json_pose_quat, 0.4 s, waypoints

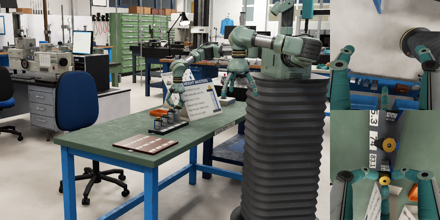R 577 -244 101, 0 0 -100, 45 -90 0, 32, tips 0 -24 132, 21 12 132, -21 12 132. L 424 419 303, 0 0 -100, 0 -100 0, 142, tips 0 82 147, 71 -41 147, -71 -41 147. Base. Camera 947 2000 582, -13 -97 -22, -99 13 1
{"right": {"position": [0.577, -0.244, 0.101], "rotation": [0.001, 0.973, 0.229, 0.002], "gripper": 0.032, "thumb": [0.000, -0.024, 0.132], "index": [0.021, 0.012, 0.132], "middle": [-0.021, 0.012, 0.132]}, "left": {"position": [0.424, 0.419, 0.303], "rotation": [0.000, 1.000, 0.000, -0.001], "gripper": 0.142, "thumb": [0.000, 0.082, 0.147], "index": [0.071, -0.041, 0.147], "middle": [-0.071, -0.041, 0.147]}, "base": [0.000, 0.000, 0.000]}

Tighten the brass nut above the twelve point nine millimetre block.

{"right": {"position": [0.578, -0.247, 0.102], "rotation": [0.000, 0.774, 0.633, 0.002], "gripper": 0.020, "thumb": [0.000, -0.019, 0.132], "index": [0.012, 0.007, 0.132], "middle": [-0.012, 0.007, 0.132]}, "left": {"rotation": [-0.001, 1.000, 0.000, -0.001]}}
